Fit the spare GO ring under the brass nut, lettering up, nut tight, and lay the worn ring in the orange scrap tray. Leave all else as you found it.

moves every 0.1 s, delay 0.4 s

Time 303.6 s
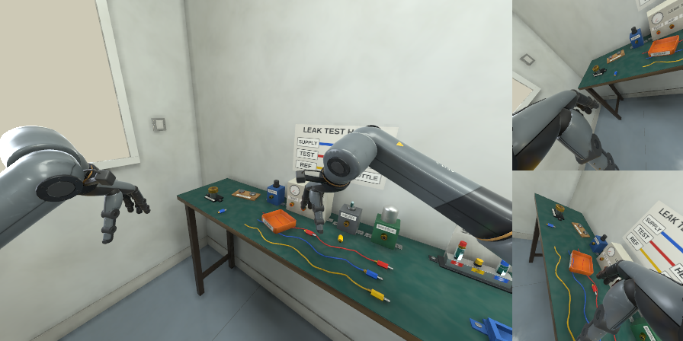C518 R539571355501600500501500600096t517487622i529606624m506607625r482607621e606557283 L418566340500600500500500400096t517513622i529394623m506393625r482393621e376574258 E500517

hold
B500500504
B500500513
B500500527
R498500500 L498500499 B500500541
B500500553
R498499500 B500500562
R499499500 B500500569
B500500574
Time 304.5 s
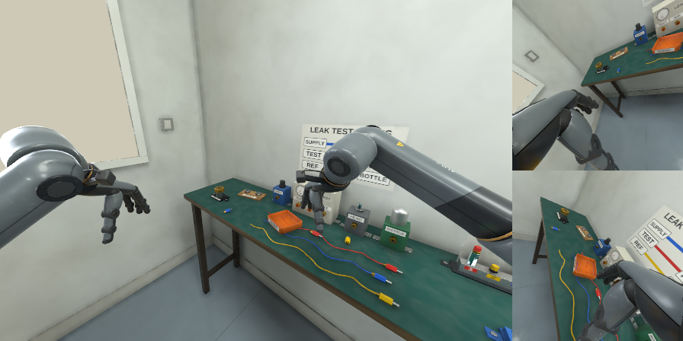C518 R539571355501600500501500600096t517487622i529606624m506607625r482607621e606557283 L418565340499600500500500400096t517513622i529394623m506393625r482393621e375574258 E500517

R499500500 L499500499 B500500577
B500500579
B500500577
B500500572
B500500565
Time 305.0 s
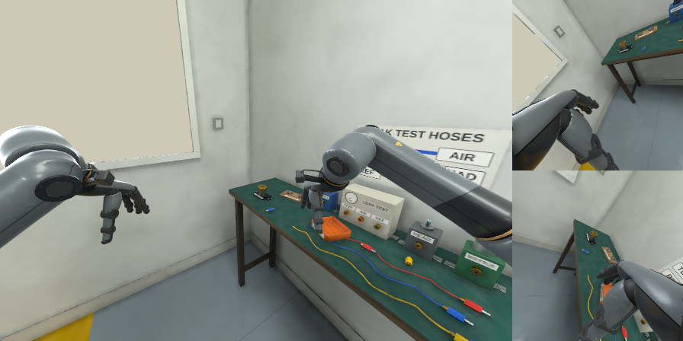C518 R539571355501600500501500600096t517487622i529606624m506607625r482607621e608557280 L417566340500600500500500400096t517513622i529394623m506393625r482393621e377574262 E500517

B500500556
R501500499 B500500546
R501500499 L501499500 B500500533
L502499501 B500500520
R502500500
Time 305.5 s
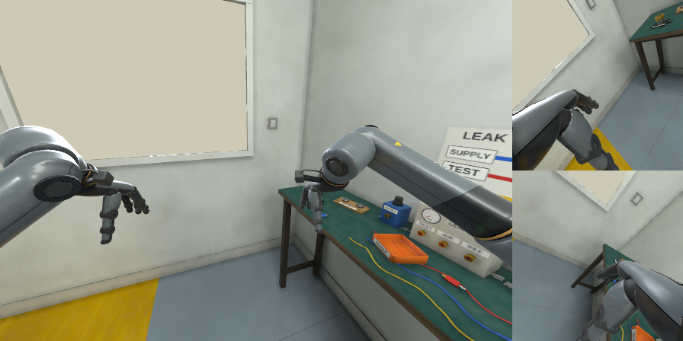C518 R539571355501600500501500600096t517487622i529606624m506607625r482607621e607557281 L417566340500600500500500400096t517513622i529394623m506393625r482393621e377574261 E500517

R503500500 L502500501 B505500500
L501500500 B514500498
B524500499
B532500499
B541500499
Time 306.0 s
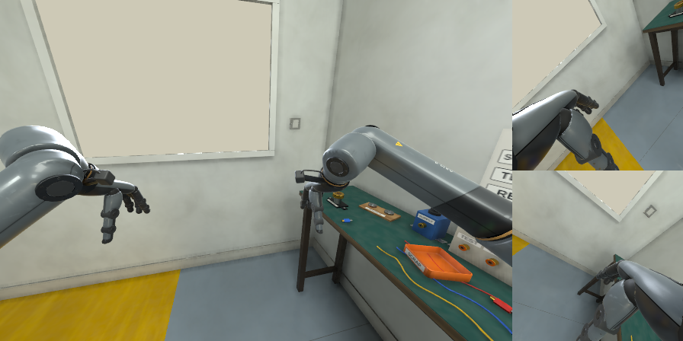C518 R539571355501600500501500600096t517487622i529606623m506607625r482607621e606557283 L418566340500600500500500400096t517513622i529394623m506393625r482393621e376574258 E500517

B548500500
B555500500
B560500499
B565500499
B568500499
